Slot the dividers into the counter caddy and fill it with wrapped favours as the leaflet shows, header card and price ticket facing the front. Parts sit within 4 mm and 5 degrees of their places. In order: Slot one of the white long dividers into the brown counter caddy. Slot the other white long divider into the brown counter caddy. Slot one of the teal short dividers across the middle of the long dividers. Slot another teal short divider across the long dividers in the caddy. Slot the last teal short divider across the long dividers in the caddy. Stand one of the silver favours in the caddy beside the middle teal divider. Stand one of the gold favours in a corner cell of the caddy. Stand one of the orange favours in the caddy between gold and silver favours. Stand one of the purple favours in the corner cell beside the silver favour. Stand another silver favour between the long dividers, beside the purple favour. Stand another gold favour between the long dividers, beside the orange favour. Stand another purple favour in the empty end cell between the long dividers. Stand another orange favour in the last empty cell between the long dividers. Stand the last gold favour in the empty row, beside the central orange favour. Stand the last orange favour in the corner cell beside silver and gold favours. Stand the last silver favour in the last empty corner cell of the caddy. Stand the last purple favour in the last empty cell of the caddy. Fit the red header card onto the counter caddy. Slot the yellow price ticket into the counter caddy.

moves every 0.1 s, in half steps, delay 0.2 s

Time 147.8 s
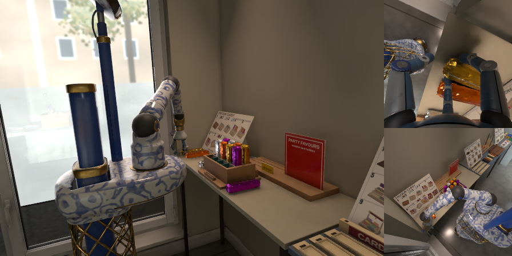C510 R477606621500600501597500523056t500461647i529516647m470517648e472496554

Ri495499500m504499499
hold
hold
R500478500
R500454500
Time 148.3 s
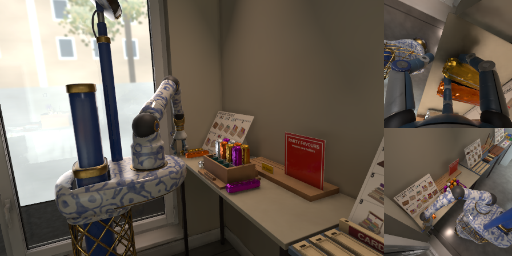C510 R476606621500600501597500523054t500461647i529516648m470516648e472496554

R500424500
R500406500
R500392500
R501390497
R505390491
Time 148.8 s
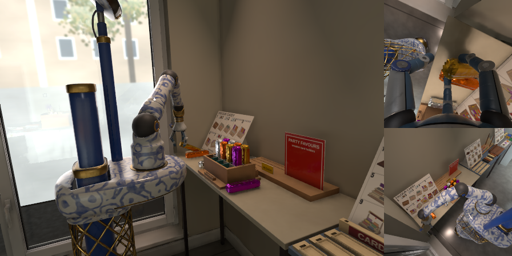C510 R476586621500600501597499524054t500461647i529516648m470516648e471486547

R508396480
R520420450498498501500
R531448421498496501500
R538470404
R540478399498496501500
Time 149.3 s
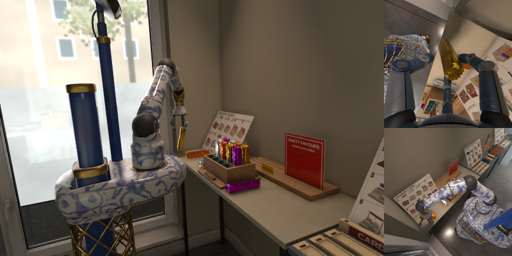C510 R480563611500600501597500525054t500461647i529516648m470516648e470472534

R541482396498496501500
R543482395498496501500
R541484396497496499500
R541484396497496499500
R541482396498496501500
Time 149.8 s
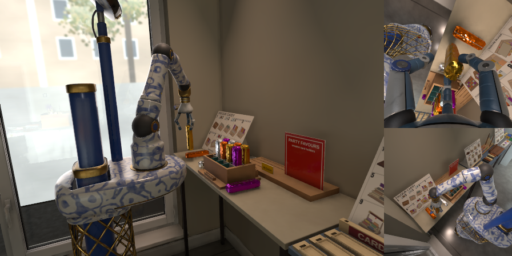C510 R491558584500600502596499528054t500461647i528516648m470516648e468460513

R541482396498496501500
R541484396498496501500
R541484396497496499500
R540484399497496499500
R540484399498496501500
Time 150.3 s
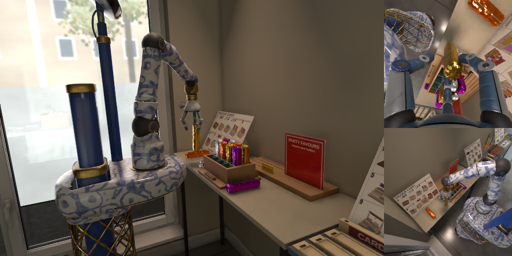C510 R501554557500600502595499532054t500461647i528516648m470516648e461454496

R538488404498496501500
R536490409498496501500
R535492412497496499500
R534492415497496499500
R531494423
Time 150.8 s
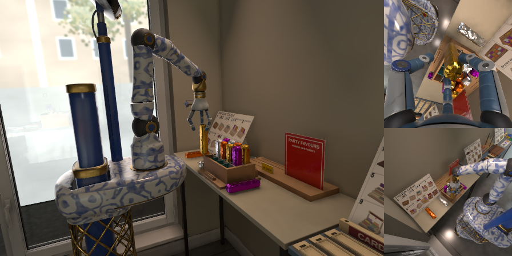C510 R511550533500600502593499536054t500461647i528516648m470516648e453453486

R525496437498498501500
R516498464
hold
hold
R500500500
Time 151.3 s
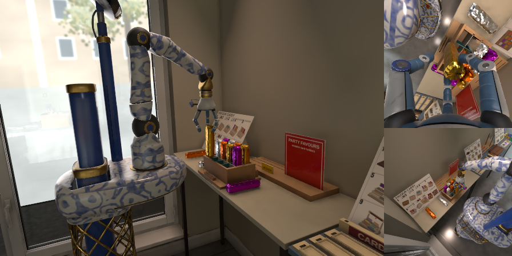C510 R516549520500600501593500537054t500461647i528516648m470516648e451453484

hold
hold
hold
R511500504
R524500508
